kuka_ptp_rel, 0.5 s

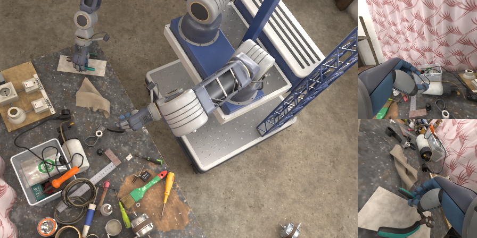R joints 64 77 37 104 -4 9 -89, 617 -294 55, -6 3 -100, 75 67 -2, 7, tips 12 27 104, 17 47 105, 4 46 104, -10 44 102. L joints 18 67 25 144 -5 -99 17, 626 47 216, 61 -47 -64, -78 -49 -39, 15, tips 13 -20 104, 13 -59 105, 6 -36 62, -8 -34 55. Torso joints 310. Camera 847 471 1381, -32 -26 -91, -86 49 16

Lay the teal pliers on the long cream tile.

R: PTP_REL {A1 -1.82, A2 3.24, A3 -1.85, A4 -3.13, A5 -0.72, A6 -0.51, A7 -0.07}
R: GRIP(0.0)
L: GRIP(15.9)
